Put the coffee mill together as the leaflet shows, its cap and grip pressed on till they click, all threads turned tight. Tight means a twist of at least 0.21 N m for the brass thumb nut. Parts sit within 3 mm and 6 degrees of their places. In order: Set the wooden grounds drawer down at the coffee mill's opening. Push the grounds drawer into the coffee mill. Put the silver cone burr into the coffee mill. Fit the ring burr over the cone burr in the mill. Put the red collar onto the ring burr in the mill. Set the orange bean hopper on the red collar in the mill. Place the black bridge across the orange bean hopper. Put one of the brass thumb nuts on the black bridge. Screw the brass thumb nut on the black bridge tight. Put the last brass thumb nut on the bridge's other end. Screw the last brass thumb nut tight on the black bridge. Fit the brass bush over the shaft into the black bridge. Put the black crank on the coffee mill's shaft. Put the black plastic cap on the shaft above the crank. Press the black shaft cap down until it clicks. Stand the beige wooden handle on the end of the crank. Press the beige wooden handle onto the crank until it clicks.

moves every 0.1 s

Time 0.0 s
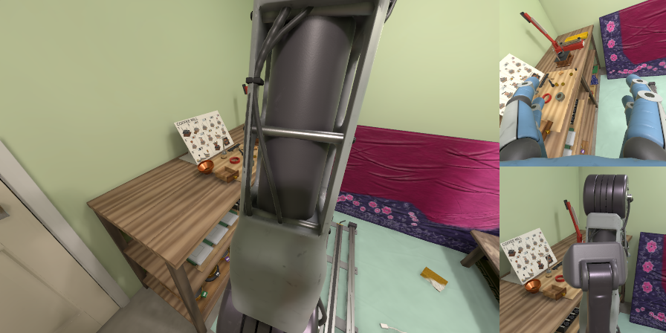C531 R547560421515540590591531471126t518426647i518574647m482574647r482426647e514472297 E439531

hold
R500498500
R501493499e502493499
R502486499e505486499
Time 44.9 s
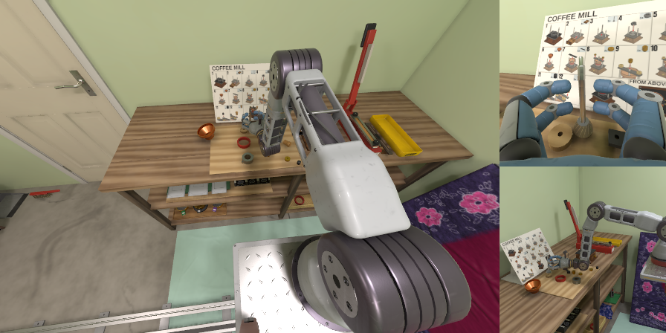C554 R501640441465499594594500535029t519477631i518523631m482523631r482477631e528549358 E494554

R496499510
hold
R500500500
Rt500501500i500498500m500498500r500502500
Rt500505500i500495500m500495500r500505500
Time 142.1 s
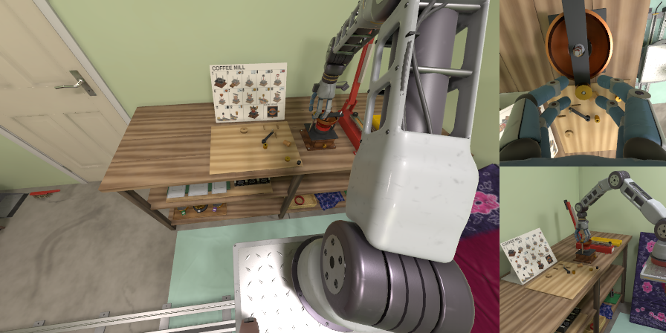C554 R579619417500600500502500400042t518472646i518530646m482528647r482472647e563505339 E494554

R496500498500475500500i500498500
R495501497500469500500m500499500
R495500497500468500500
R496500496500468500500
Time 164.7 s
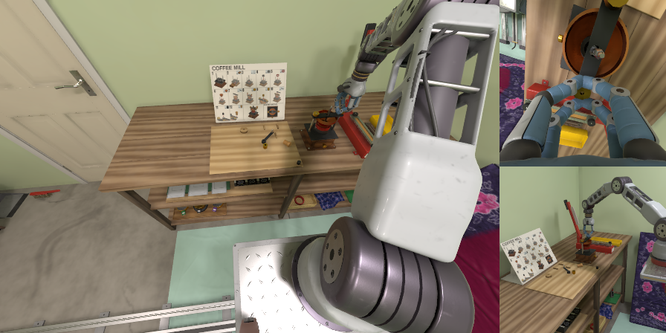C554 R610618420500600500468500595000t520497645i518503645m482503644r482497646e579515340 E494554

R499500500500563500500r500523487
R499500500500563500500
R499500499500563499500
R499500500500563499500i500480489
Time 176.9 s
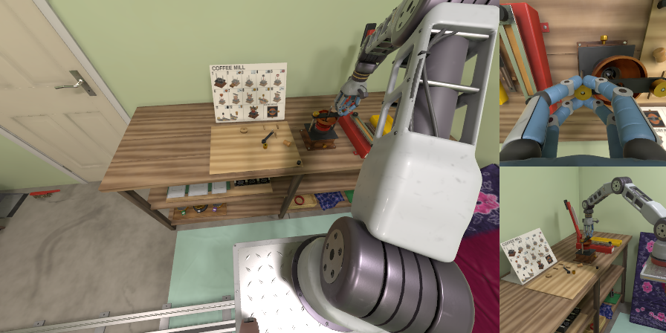C554 R610619420500600500400500503000t519494645i518506645m482506646r482494645e579515340 E494554

R500500500500563499500t500517492i500476487m500476486r500521488
R501499501500563500500i500480489
R501498501500563500500
R500499500500563499500
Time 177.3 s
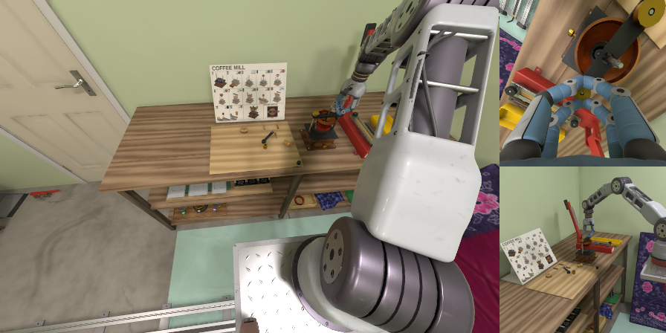C554 R610619420500600500440500580000t520497645i518504645m482502645r482496644e579516341 E494554

R500499500500564499500
R500499500500564499500t499513493
R500499500500563499500
R500499500500563499500
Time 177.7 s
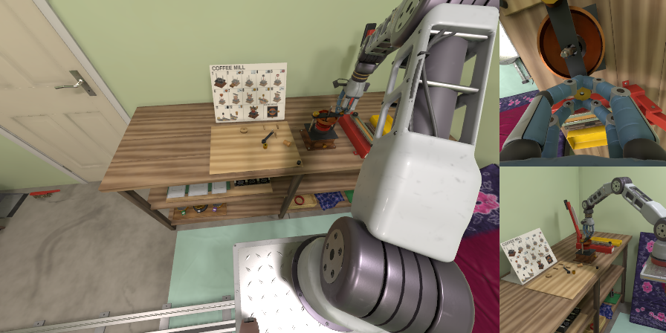C554 R610619420500600500525500597000t520497645i518504645m482502645r482496644e579515341 E494554

R500499500500563499500
R500499500500563499500
R499499500500563499500
R499499500500564499500r500519489
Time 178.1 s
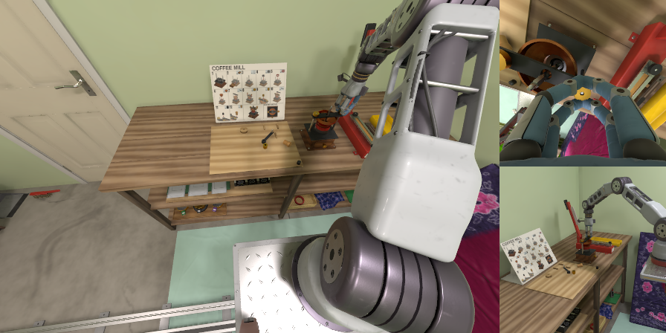C554 R610619420500600500591500541000t520497645i518504645m482502645r482496644e579515341 E494554

R499499501500564499500
R499499501500563499500
R499499501500563499500
R500499501500563499500
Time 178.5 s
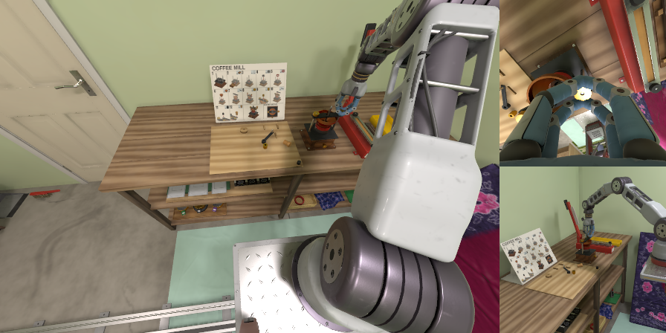C554 R610619419500600499589500454000t520498644i518504645m482502645r482496644e579515341 E494554

R500499501500563499500
R500499502500563499500
R500499502500563499500t499510494i500482490m500483490r500517491
R500499501500563499500t499500499i500494496m500494496r500506497
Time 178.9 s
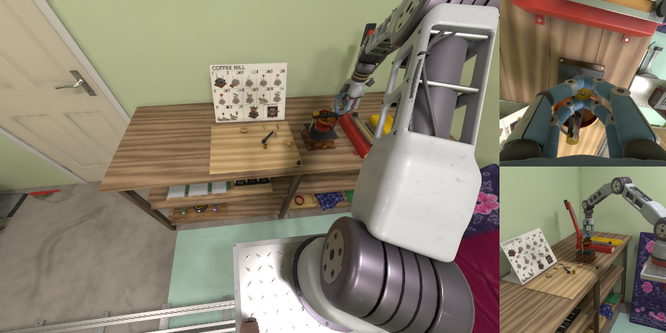C554 R610619420500600499520499402000t520498644i518504645m482503645r482497644e579515341 E494554

R500499501500550499500t499490501i500507500m500508500r500492501
R500499501500526500500t499486503i500512502m500513502r500487503
R500499501500508500500t499486503i500513503m500514503r500486503
Ri500511502m500513502r500488502
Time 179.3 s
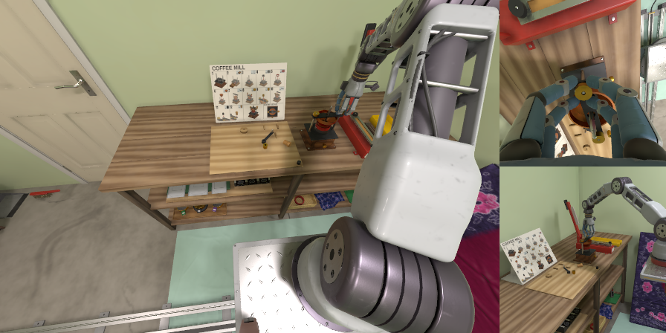C554 R610619420500600499485499401015t519484647i518515647m482515647r482485647e579516341 E494554

R500500500t499498500r500496500
R500500500500486500500t500501500i500501500m500501500r500501500
R500500500500462501500i500498500m500497500
R500500500500444501500
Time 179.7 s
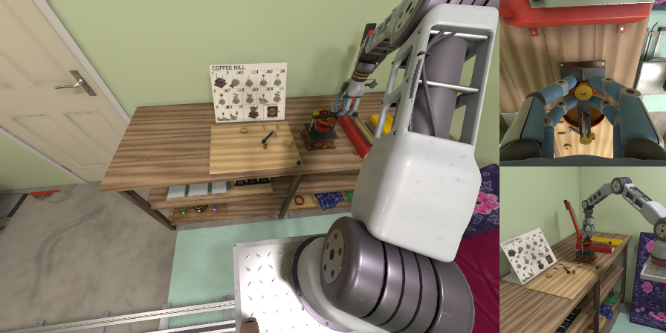C554 R610619420500600499519499402018t519484647i518517647m482517647r482484647e579516341 E494554

R500500500500438501500
R500500500500437501500
R500500500500437501500
R500500500501437501500
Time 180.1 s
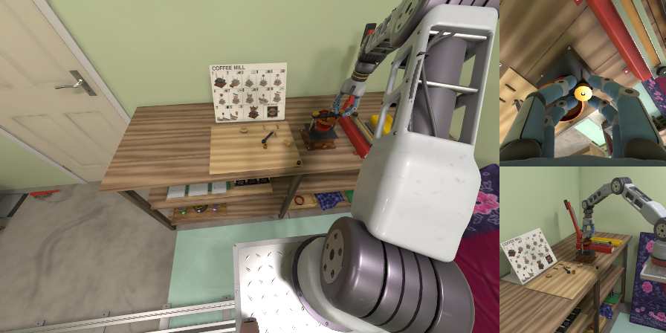C554 R610619420500600499588500453017t519484647i518516647m482516647r482484647e579516341 E494554

R500500500501437501500
R500500499500437501500
R500500500500437501500
R500500500500437501500
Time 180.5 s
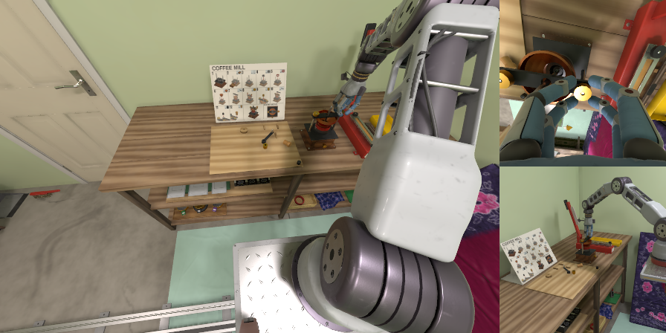C554 R610619420500600500592500540017t519484647i518516647m482516647r482484647e579515341 E494554

R500500500500437501500
R500500500500437501500
R500500500500437501500
R500500500500437501500
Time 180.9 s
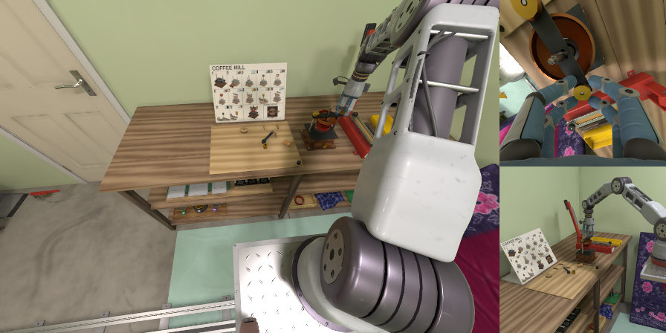C554 R610619420500600499526501597017t519484647i518516647m482516647r482484647e579515341 E494554

R500500500500437501500
R500500500500437501500
R500500500500437501500
R500500500500436501500
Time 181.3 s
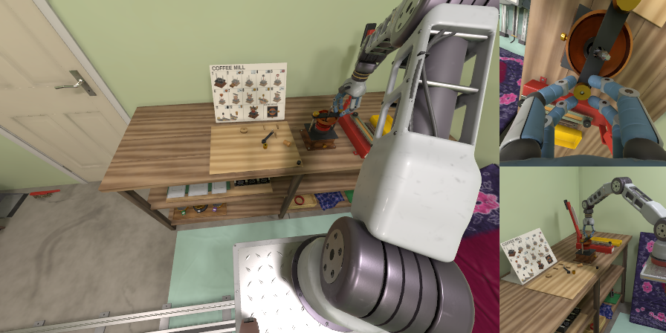C554 R610619420500600499441500581017t519484647i518516647m482516647r482484647e579516341 E494554

R500500500500436501500
R500500500500437501500
R500500500500437501500
R500500500501437501500
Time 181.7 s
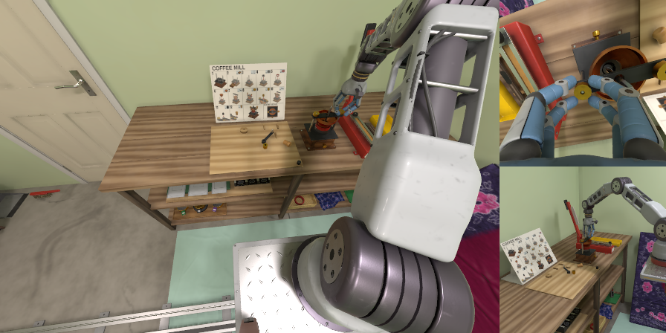C554 R610619420500600499400500503017t519484647i518516647m482516647r482484647e579516341 E494554

R500500500501437501500
R500500500500437501500t500504500i500496500m500496500r500504500
R500500500500437500500t500506500i500494500m500494500r500506500
R500500500500450500500t500506500m500494500
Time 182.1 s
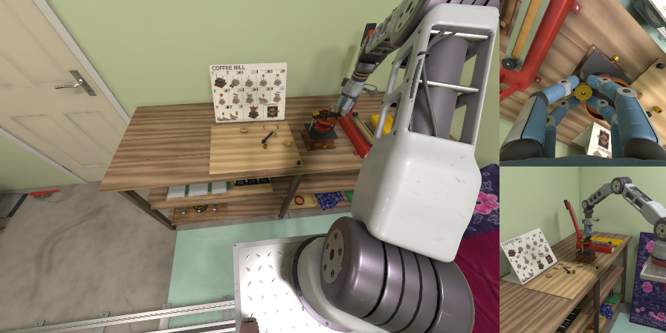C554 R610619420500600500434500425008t519488647i518513647m482512647r482488647e579515341 E494554

R500499500500474500500t500506500i500494500m500494500r500506500
R500500500500506500500t500506500i500497500m500494500r500506500
R500500500500537500500t500501499i500499499m500499499r500506499
R500501500500556499500t500508496i500488495m500488495r500510495
